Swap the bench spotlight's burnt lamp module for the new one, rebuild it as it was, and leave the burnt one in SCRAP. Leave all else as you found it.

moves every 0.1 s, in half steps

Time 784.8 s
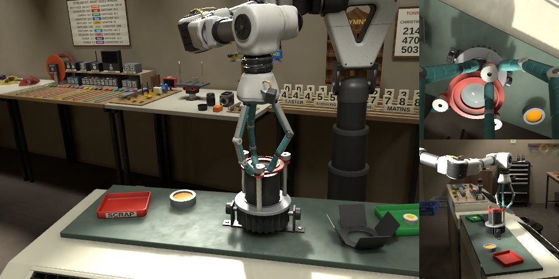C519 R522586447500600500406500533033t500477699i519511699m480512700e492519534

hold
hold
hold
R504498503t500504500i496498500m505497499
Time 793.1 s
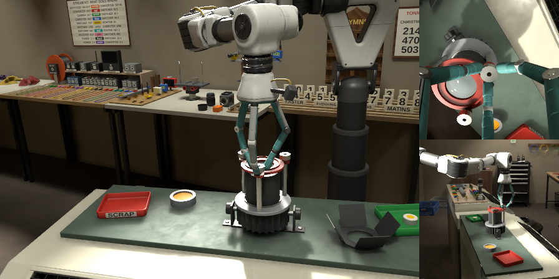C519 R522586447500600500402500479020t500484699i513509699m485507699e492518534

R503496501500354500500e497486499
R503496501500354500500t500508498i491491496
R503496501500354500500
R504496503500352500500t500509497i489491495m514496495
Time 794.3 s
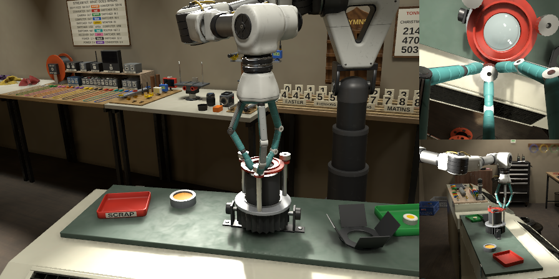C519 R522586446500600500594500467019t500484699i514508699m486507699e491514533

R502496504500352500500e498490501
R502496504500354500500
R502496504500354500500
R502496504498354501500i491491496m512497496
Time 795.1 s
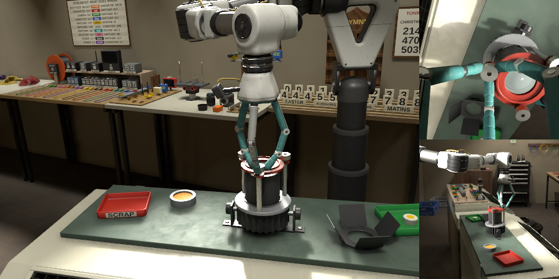C519 R522586447500600500523500597019t500484699i515508699m486508699e491511533

R501496502500360500500t500511496i486490494m515495495
R501496502500400500500t500509497i488491495m513495496
R501496502500444500500t500510497i486489494m515494495
Rt500512496i485488493m517493494
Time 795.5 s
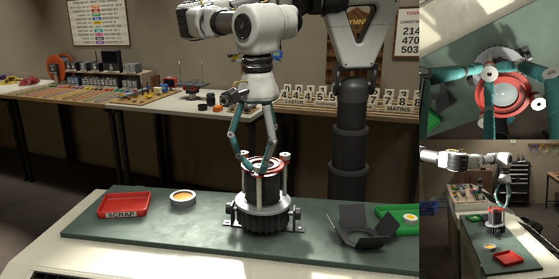C519 R522586447500600500462500593019t500485699i514508699m486508699e491511533

hold
hold
R501496502498500501500
hold
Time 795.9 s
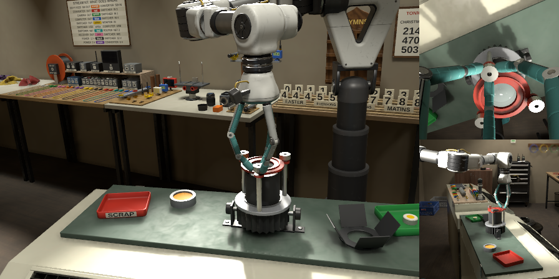C519 R522586447501600500459500591019t500485699i514508699m486508699e491511533

hold
hold
R501496502500502500500t500506498i492494497m509496497
R501496502500512500500t500499500i500500501m500500501
R501496502500552500500i501500500m499501500
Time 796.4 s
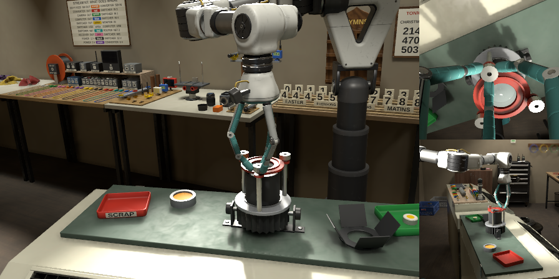C519 R522586447500600500459500591019t500484699i515508699m486508699e491511533

R501496502500596500500t500499500i501501500m499501500e500500500
R504498503500628500500t500498500i502501499m499501499
R504498503500642500500t500498500i502502500m498501500
R504498503500646500500t500497500i503502500m497501500
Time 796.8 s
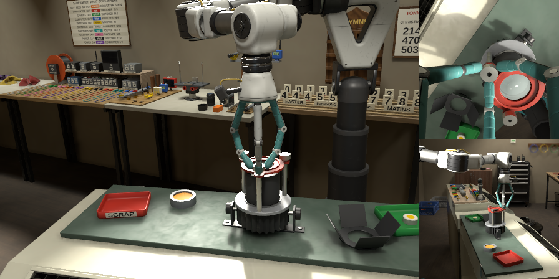C519 R522586446500600500520500598025t500481699i517509699m484510699e491511534

R504496503500648500500t500497500m497502500e502508499
R503496501500648500500i502501500
R503496501501648502500t500498500i501501500
R504498503500648500500m499500500e502506499
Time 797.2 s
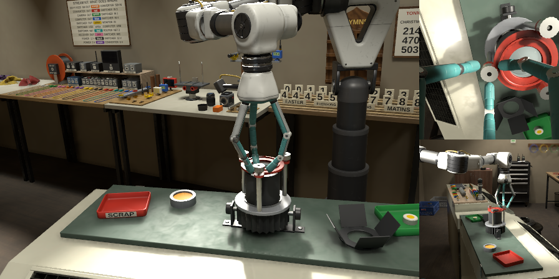C519 R522586446500600500586500551031t500478699i519511699m481511699e491513534

R504498503500648500500
R502498504500648500500
R502496504500648500500
R502496504500648500500e500502500
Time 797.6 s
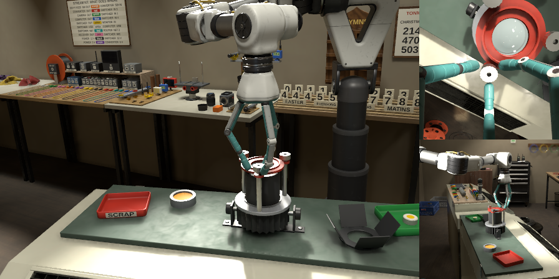C519 R522586447500600500595500470032t500477699i519511699m480511699e491514534

R503496501500648500500
R503498501500648500500
R503496501500648500500
R504498503500648500500
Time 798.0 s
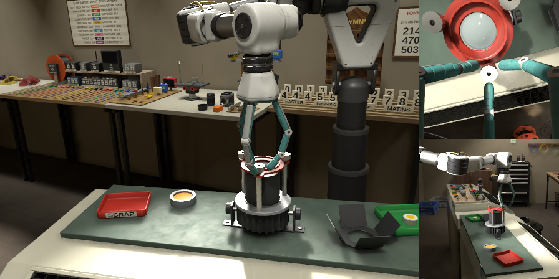C519 R522586446500600500541500409032t500477699i519511699m480511699e491515533

R502498504500648500500e501510502
R502498504500648500500
R502496504500648500500
R504496503500648500500e502508499
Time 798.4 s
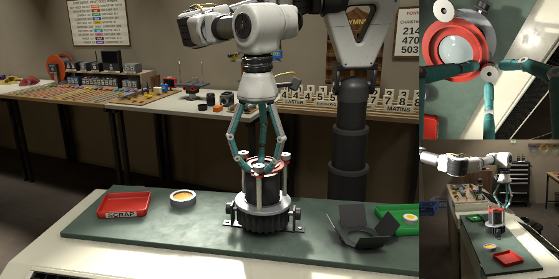C519 R522586447500600500460500408032t500477699i519511699m480511699e492516533

R503496501500648500500
R503498501500646500500
R504498503500646500500
R504498503500648500500e501508502
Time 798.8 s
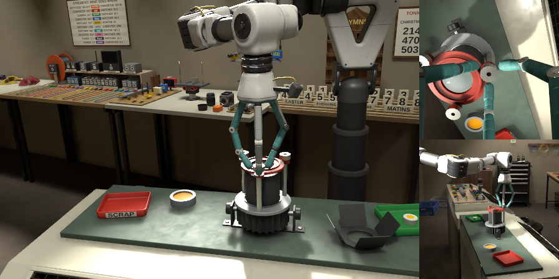C519 R522586446500600500405500468032t500477699i519511699m480511699e492518533

R504496503500640500500
R501496502500602500500
hold
R501498502498522501500
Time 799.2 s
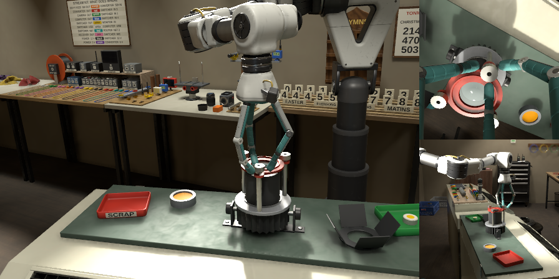C519 R522586447501600500404501528032t500477699i519511699m480511699e492519534

hold
hold
R504496503
hold
Rt500504500i496498500m504498500
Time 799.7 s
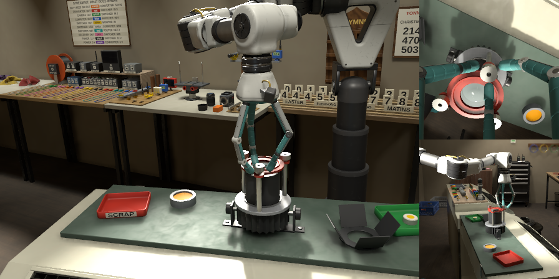C519 R522586446500600500406500533032t500477699i519511699m480511699e492519534

R504496503500498500500t500509500
R504496503500496500500t500503500m504498500
R504498503500490500500t500503500i496498500m504498500
R501498502501464502500t500498500m504498500
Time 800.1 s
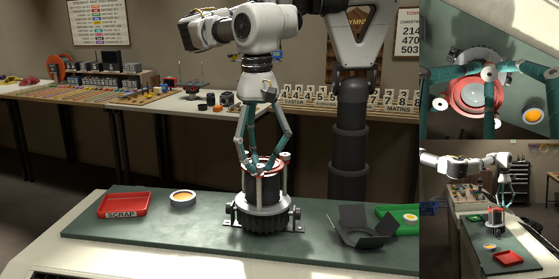C519 R522586447500600500405500531023t500483699i515509699m484509700e492519534

R501498502501424502500i500499500m501499500
R503496501500386500500t500505499i494496498m507496498
R504496503500364500500t500511497i488492495m513493495e497488499
R504496503500356500500t500509497i489493495m512494495
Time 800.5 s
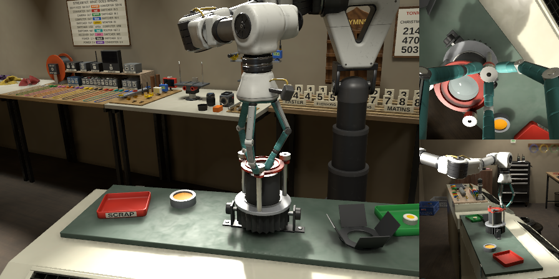C519 R522586446500600500402500479020t500484699i514508699m485508700e492518533

R502496504500354500500i490494496m513494495
R502496504500354500500
R502496504500354500500e496488502
R502496504500354500500
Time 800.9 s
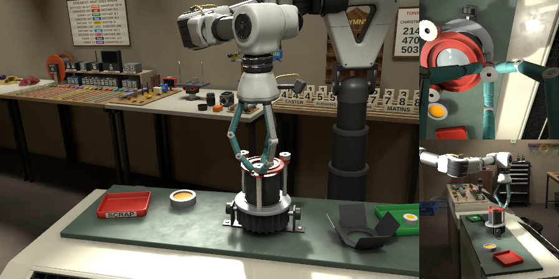C519 R522586446500600500449500414019t500484698i514508699m486508699e492517533

R502496504500354500500
R501496502500354500500
R501496502500354500500
R501496502500354500500e499490498
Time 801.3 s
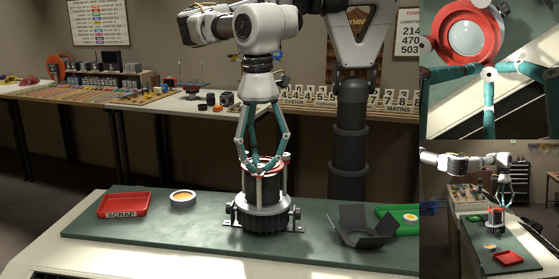C519 R522586447500600500529500404019t500484698i514508699m486508699e491515533

R503496501500354500500i489495496
R503496501500354500500
R503496501500354500500
R503494501500354500500e498490501
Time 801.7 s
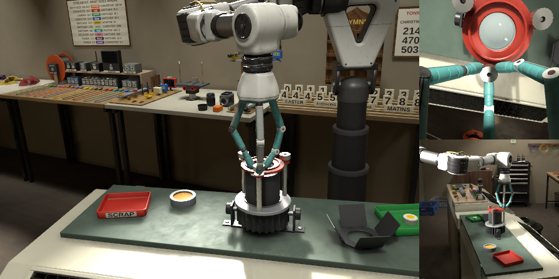C519 R522586447500600500590500456019t500484698i514508699m486508699e491514533

R503494501498354501500
R503492501498352501500
R504492503500352500500t500508498i488495496m513494495
R504492503500354500500t500509497i486494495m515493494e499490498
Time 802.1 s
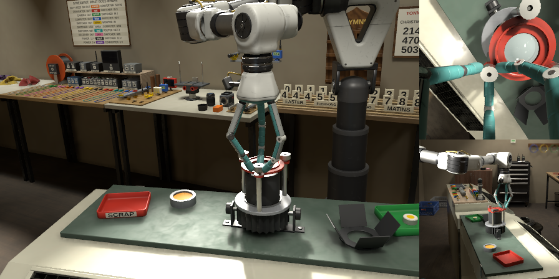C519 R522586447500600500593500537019t500484698i514509699m486508699e491513533

R504492503500354500500t500511497i484493495m517492494e499490498
R502494504500354500500i483492494m517491493e499490498
R502494504500354500500
R503496501500354500500i483493494
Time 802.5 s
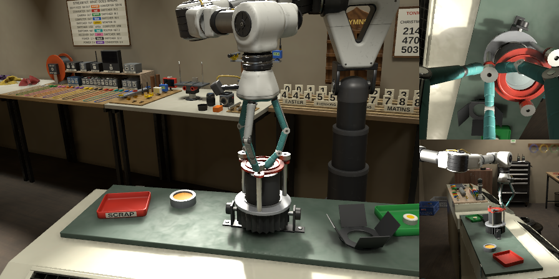C519 R522585447500600500545500589019t500485698i513508699m486508699e491511533

R504496503500354500500
R504496503500378500500
R502496504500422500500
hold
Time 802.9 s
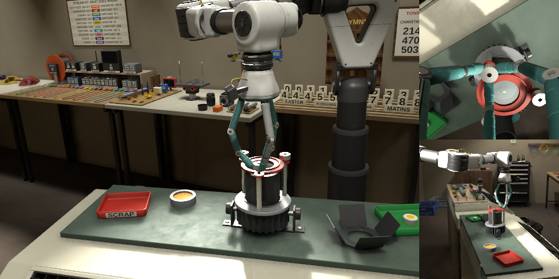C519 R522585447500600500467500594019t500485698i513509699m486508699e491511533

hold
hold
R504496503
R504494503
R504484503500510500500
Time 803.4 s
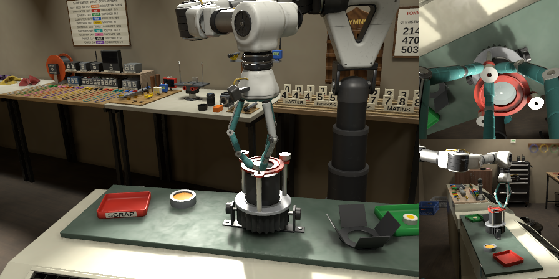C519 R522585447500600500462500593019t500485698i513509699m486508699e491511533

R500468504500520500500e496486502
R490442519500532500500e484474520
R473424538498538501500
R451438568500544500500
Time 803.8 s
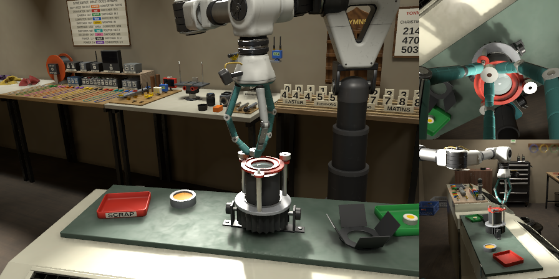C519 R521578449500600500476500597019t500485698i513509699m486508699e489507535

R432470592500546500500i483494494
R419508606500546500500
R417534607500546500500
R422556602500546500500
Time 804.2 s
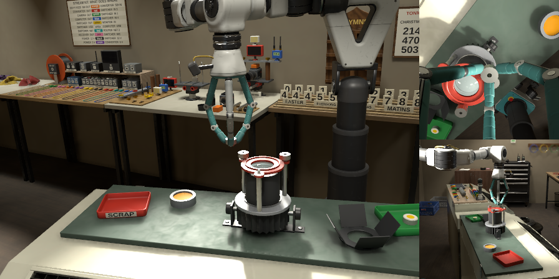C519 R506577466500600499505501600019t500485698i513510699m486508699e480506552

R430576593502546499500
R448598572502540499500m518492493
R468618550502534499500
R485632527501522502500
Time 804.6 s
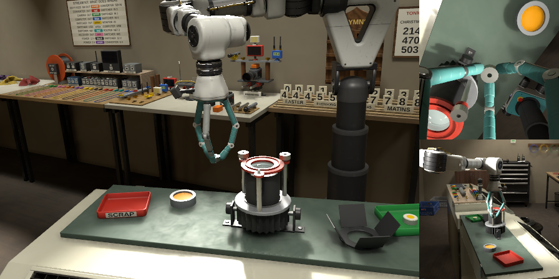C519 R498594477501600500527500596019t500485698i513510699m486509699e476508565

R495640512e505530493
R500642504
R502636504
R504616503
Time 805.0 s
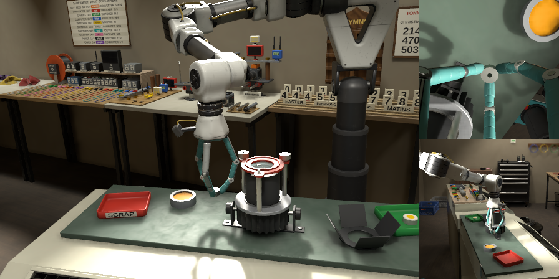C519 R497617478500600501530499595019t500485698i513510699m486509699e477514563

R502590504
R503556501
R502532504
R504514503
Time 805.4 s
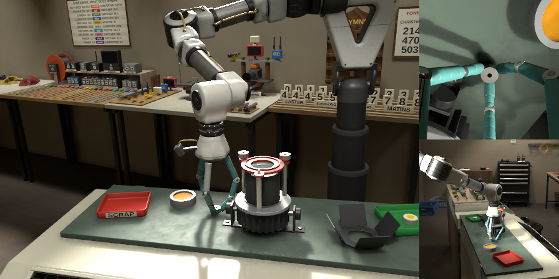C519 R497628478500600500530500595019t500485698i513510699m486509699e479518561

hold
hold
Rt500507498i487495496m514494495
Rt500502500i496498499m505498499
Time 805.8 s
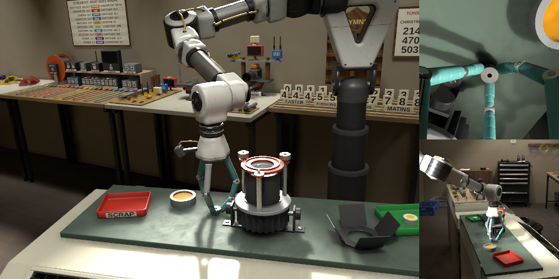C519 R497628478500600500530500595019t500485698i513510699m486509699e479518561

Rt500499500i501500500m499500500
Rt500499500i501501500m499501500
Rt500498500i501501500m498501500
R503496501t500498500i502501500m498501500
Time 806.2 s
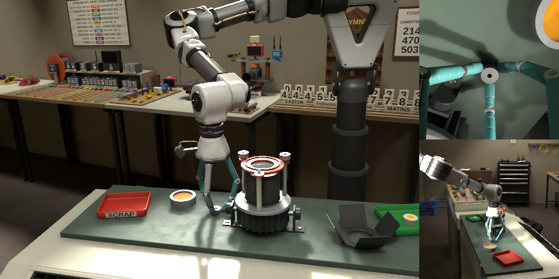C519 R497628478500600500530500595024t500483699i515511699m484510699e479518561

R503478501t500494500i505503500m495503500
R503456501t500491500i508503500m493504500
R501418502t500492501
R501388502i504501500m497501500
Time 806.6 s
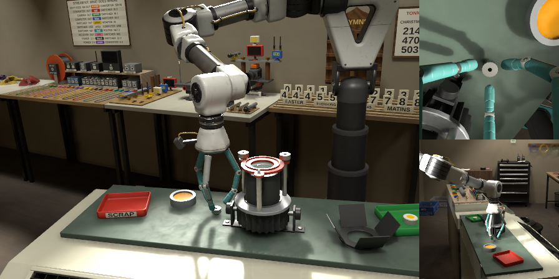C519 R497620478500600500530500595040t500474699i522514699m477514700e478517562

R501366502
R503362501500504500500i501500500
R504380503500528500500
R504404503502558499500
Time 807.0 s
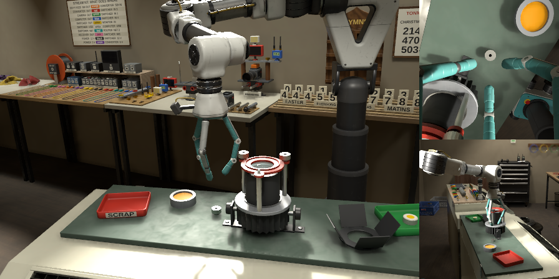C519 R497599478500600499537501593042t500473700i523514699m476514700e476510566

R502422504502592499500e496478509
R503430501500616500500e497480504
R505432502500628500500e497480504
R511434499500634500500
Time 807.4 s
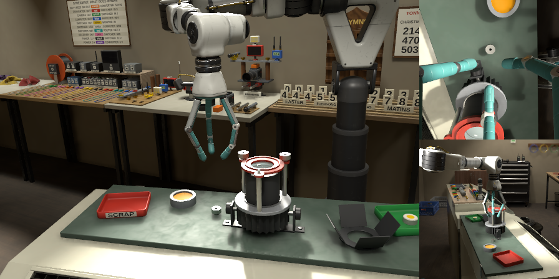C519 R497588478500600500585500552042t500473700i524514699m476514700e475507567

R519436497502636499500
R528442494502638499500
R540448490500638500500
R550454486500638500500
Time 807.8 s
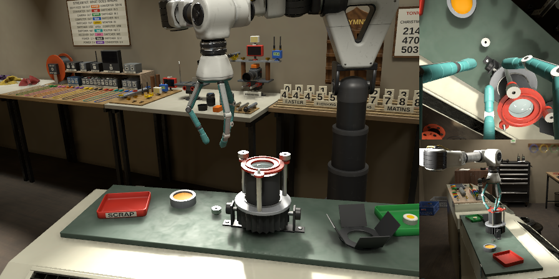C519 R502579476500600500597500477042t500473700i524514699m476514700e476506565

R553462485500638500500e507494471
R557468483500638500500
R559474483500638500500
R561478482500638500500
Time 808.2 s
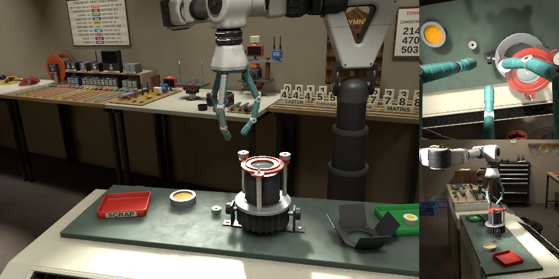C519 R511574473500600500553500415042t500473700i524514699m476514700e477505560

R563480481500638500500
R563484481500638500500
R565488481500636500500
R566490482500636500500e518502458
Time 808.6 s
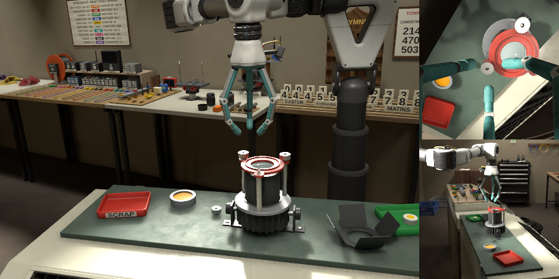C519 R521572470499600500479500402042t500473700i524514699m476514700e480506553

R566494482499638498500e516502464
R565496481499638498500e519502460
R563504481500638500500e518506463
R561512482500638500500
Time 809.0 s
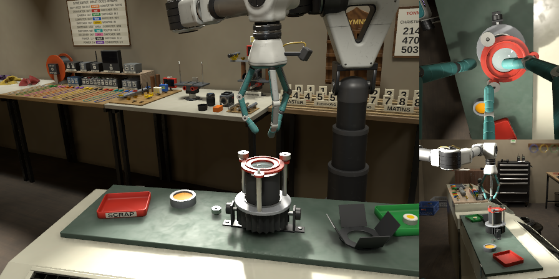C519 R531572467500600501416500445042t500473700i524514699m476514700e483507545

R556522485500638500500
R548532487498636501500
R535544492500622500500
R522550495498604501500
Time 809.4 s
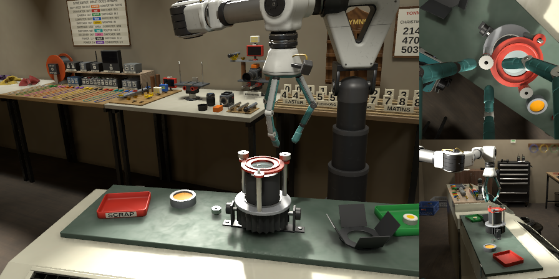C519 R538578464500600501401500516042t500473700i524514699m476514700e486510540

R513556499500568500500
R507550501
R504536503
hold
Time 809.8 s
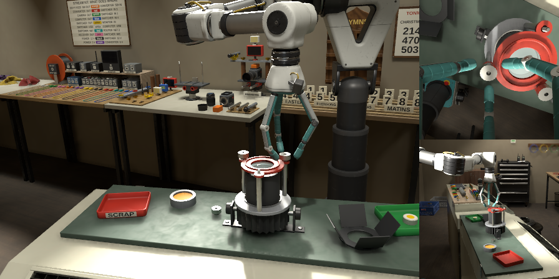C519 R539586464500600501407500537042t500473700i524514699m476514700e487514539

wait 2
R504498503
hold
Rt500506500i496497500m505497500
R505496502t500511500i491495500m510494500
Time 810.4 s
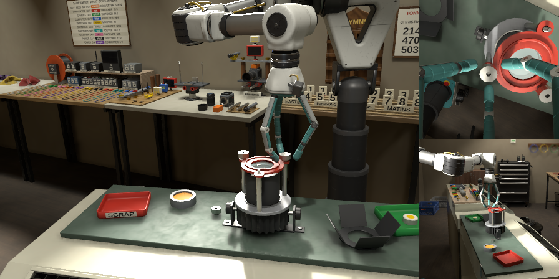C519 R539587464500600500407500537040t500474700i523513699m477513700e487515540

Rt500512500i490494500m511494500
Rt500505500i500500501m505497500
R504498503500498500500i500499499m501499499
R504498503500492500500t500508496i491494496m511493495
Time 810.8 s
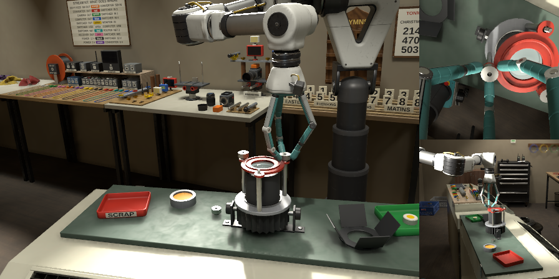C519 R539586464500600500407500537023t500483700i517509699m485509700e487515539

R502498504500466500500t500515494i481489493m518489492
R502496504500424500500t500509497i490495497m511493496e496490505
R502496504500388500500t500510497i489494496m514492495
R502496504500366500500t500512496i486493495m516490494
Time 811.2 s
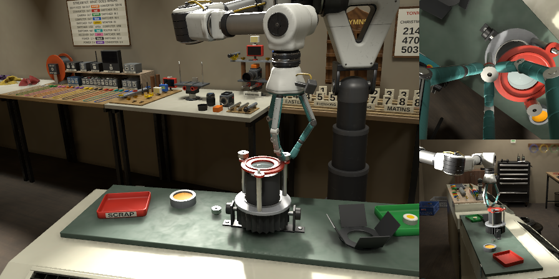C519 R539587464500600501400500495019t500485699i514508698m486508699e487514539

R502496504500358500500t500513496i485492494m518489493
R504496503500356500500e496492505
R503496501500356500500
R503496501500356500500
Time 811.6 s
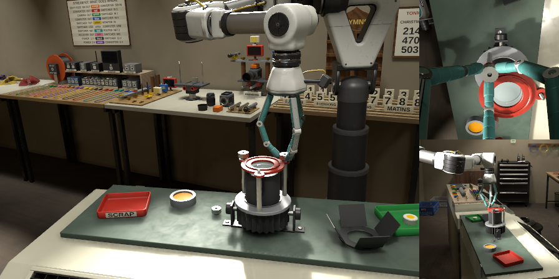C519 R539587464500600501435500424018t500485699i514508698m486508699e487513539

R503496501499356498500
R503496501499356498500e496490505
R503496501500356500500
R503496501500356500500
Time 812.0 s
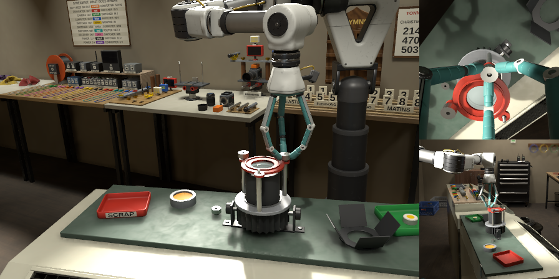C519 R539587464500600500511500401018t500485699i514508698m486507699e487511539

R503496501500356500500t500514495i484491494m519490492
R503496501500356500500t500515495i483491494m521489492
R503496501500356500500t500517494i481489492m523488490e496492505
R503496501500356500500t500519493i478488491m526486489
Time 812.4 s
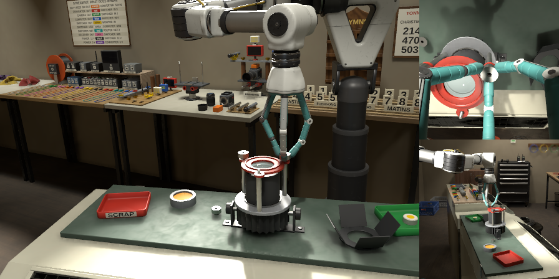C519 R539587464500600500580500439018t500485699i514507698m486508699e487511539

R503496501500356500500
R505496502500356500500
R505496502500356500500e496490505
R505496502500354500500
